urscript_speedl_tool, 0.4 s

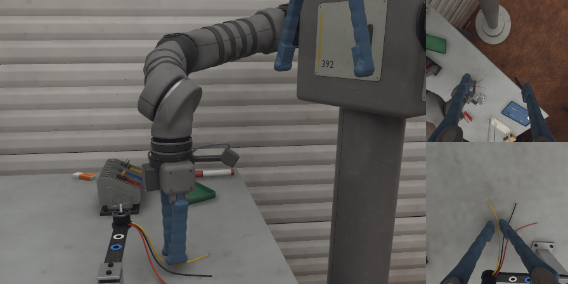R -64 339 613, 0 100 0, 34 0 -94, 13. L 156 40 611, 0 100 0, 65 0 -76, 124. Camera 1184, 0 24 97, 100 0 0

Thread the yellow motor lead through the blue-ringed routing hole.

speedl(in_tool([0.000, 0.000, 0.023, 0.00, 0.00, 0.00]), a=5) # right
rq_move(228) # right
speedl(in_tool([0.000, 0.000, 0.000, 0.00, 0.00, 0.00]), a=5) # left
rq_move(0) # left
